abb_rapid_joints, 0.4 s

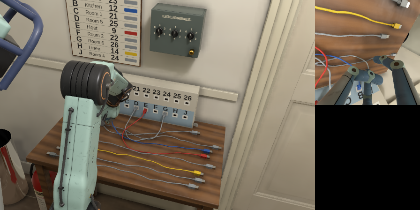R joints -5 6 110 34 43 -85, 469 139 81, 19 42 -89, 36 81 46, 34, tips 0 26 111, 22 12 147, -22 13 147. Torso joints 83. Base. Camera -409 -289 843, 80 17 -57, 24 -97 6
MoveAbsJ [-4.8,5.6,109.6,34.3,43.2,-85.0], vmax, fine, tool0;
g_MoveTo 34.3;
Set_thumb [0.0,25.8,111.5];
Set_index [21.6,12.2,147.1];
Set_middle [-21.6,12.6,147.0];
Set_torso [83.3];
Set_base [0.0,0.0,0.0];

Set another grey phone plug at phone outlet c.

MoveAbsJ [-10.9,8.5,108.9,33.4,47.9,-98.3], vmax, fine, tool0;
g_MoveTo 34.2;
Set_thumb [0.0,25.7,111.5];
Set_index [21.7,12.9,147.3];
Set_middle [-21.7,12.5,147.0];
Set_base [0.1,0.0,0.0];
